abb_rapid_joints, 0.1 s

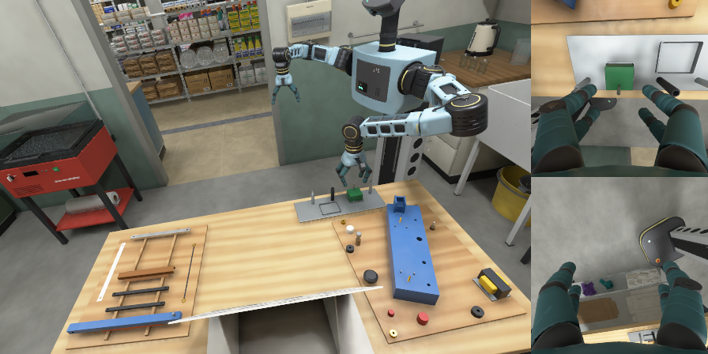R joints 115 87 -102 125 -81 100 69, 362 -341 239, 0 0 -100, -87 50 0, 112, tips 19 -66 131, 19 66 131, -19 66 131, -19 -66 131. L joints 98 66 -113 126 -96 77 43, 373 238 94, -2 2 -100, 95 -30 -3, 59, tips 19 38 131, 19 -38 131, -19 -36 131, -19 36 131. Torso joints 720. Base. Camera 925 904 770, -23 -77 -60, -91 39 -14
T_ROB_R: MoveAbsJ [115.3,86.7,-101.5,125.4,-80.7,100.4,69.3], vmax, fine, tool0;
T_ROB_R: g_MoveTo 111.7;
T_ROB_R: Set_thumb [18.6,-65.9,131.2];
T_ROB_R: Set_index [18.6,65.7,131.2];
T_ROB_R: Set_middle [-18.6,65.7,131.2];
T_ROB_R: Set_ring [-18.6,-65.7,131.2];
T_ROB_L: MoveAbsJ [98.0,65.6,-113.3,125.9,-96.2,76.7,43.1], vmax, fine, tool0;
T_ROB_L: g_MoveTo 59.3;
T_ROB_L: Set_thumb [18.6,37.6,130.6];
T_ROB_L: Set_index [18.6,-37.9,131.2];
T_ROB_L: Set_middle [-18.6,-36.3,131.0];
T_ROB_L: Set_ring [-18.6,36.0,130.8];
Set_torso [719.8];
Set_base [0.0,0.0,0.0];

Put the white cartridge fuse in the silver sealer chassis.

T_ROB_L: MoveAbsJ [98.3,65.6,-113.1,125.8,-95.7,77.2,42.9], vmax, fine, tool0;
T_ROB_L: g_MoveTo 58.7;
T_ROB_L: Set_thumb [18.6,37.4,130.6];
T_ROB_L: Set_index [18.6,-37.5,131.2];
T_ROB_L: Set_middle [-18.6,-36.8,130.9];
T_ROB_L: Set_ring [-18.6,36.0,130.7];
